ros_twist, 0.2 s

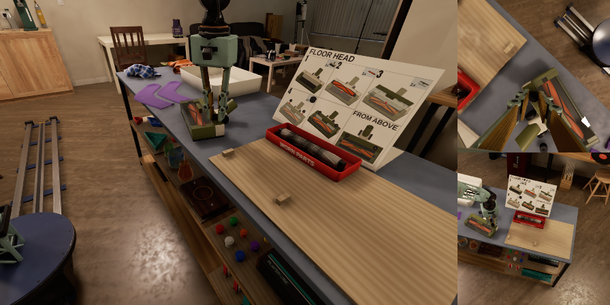R 848 -355 80, 0 0 -100, -58 81 0, 26. Base. Camera 486 -966 391, 47 68 -56, 83 -56 1

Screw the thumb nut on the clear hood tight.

twist: {linear: {x: 0.000, y: 0.000, z: 0.000}, angular: {x: 0.00, y: 0.00, z: -1.52}}
gripper: {position: 0.016}
cmd_vel: {linear: {x: 0.000, y: 0.000}, angular: {z: 0.00}}
